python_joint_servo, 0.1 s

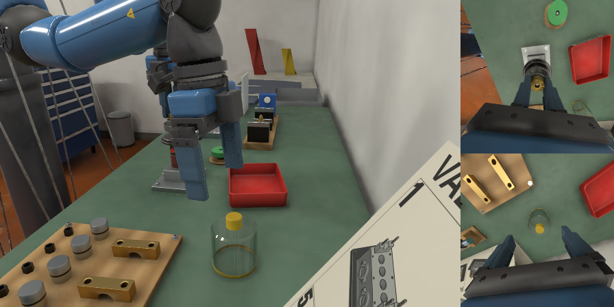R joints 16 22 81 0 -96 0, 576 -358 153, 12 -4 -99, 28 96 0, 94. L joints -44 19 89 0 -108 -64, 419 -109 172, 0 0 -100, 95 -30 0, 27. Torso joints 845. Camera 672 -726 340, -19 91 -38, 98 19 -2
right.servo_j([0.278, 0.385, 1.420, -0.002, -1.678, 0.003])
right.gripper.move(0.094)
left.servo_j([-0.763, 0.340, 1.555, -0.001, -1.894, -1.115])
left.gripper.move(0.027)
torso.move(0.845)

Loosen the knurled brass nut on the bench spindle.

right.servo_j([0.292, 0.288, 1.629, -0.006, -1.818, 0.005])
left.servo_j([-0.761, 0.342, 1.555, -0.001, -1.896, -0.638])
left.gripper.move(0.016)
